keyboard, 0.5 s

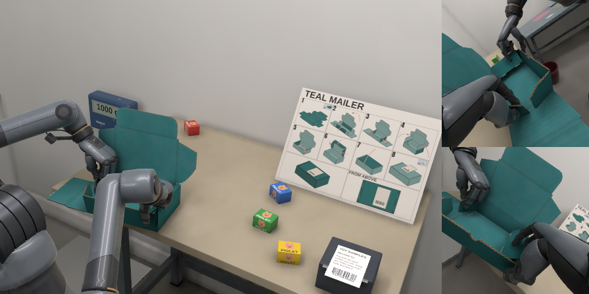R -141 745 1011, -6 98 20, 30 -17 94, 33, tips 17 12 123, 27 80 125, 6 44 75, -13 41 67. L -305 763 1159, 3 100 -7, -94 5 34, 0, tips 11 -39 122, 24 -48 124, 6 -45 63, -14 -43 56. Base. Camera 801, 2 48 88, 100 -5 0

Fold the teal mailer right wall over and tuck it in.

R> d3 f8 s2 k1 q5 j4 x1
